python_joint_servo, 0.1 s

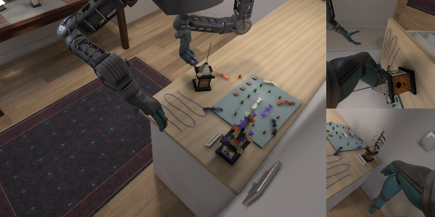R joints -24 56 23 122 76 -68 -26, 412 -385 1016, 1 0 -100, 78 63 0, 96, tips 15 -12 123, 21 106 124, 4 106 125, -13 107 122. L joints -1 21 -104 123 -68 -97 14, 132 -15 930, 67 43 -61, -55 84 0, 1, tips 15 -36 125, 15 -60 126, 6 -44 71, -10 -40 63. Torso joints 450. Base. Camera 815 -533 1612, -55 28 -79, 43 90 1
right.servo_j([-0.416, 0.970, 0.401, 2.124, 1.323, -1.184, -0.451])
right.gripper.move(0.096)
right.move_thumb(0.015, -0.012, 0.123)
right.move_index(0.021, 0.106, 0.124)
right.move_middle(0.004, 0.106, 0.125)
right.move_ring(-0.013, 0.107, 0.122)
left.servo_j([-0.022, 0.359, -1.811, 2.146, -1.189, -1.699, 0.244])
left.gripper.move(0.001)
left.move_thumb(0.015, -0.036, 0.125)
left.move_index(0.015, -0.060, 0.126)
left.move_middle(0.006, -0.044, 0.071)
left.move_ring(-0.010, -0.040, 0.063)
torso.move(0.450)
base.move(0.000, 0.000, 0.000)

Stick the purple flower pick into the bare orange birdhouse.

left.servo_j([-0.018, 0.359, -1.821, 2.125, -1.218, -1.703, 0.248])
left.gripper.move(0.000)
left.move_thumb(0.015, -0.040, 0.124)
left.move_index(0.015, -0.057, 0.125)
left.move_ring(-0.010, -0.040, 0.064)
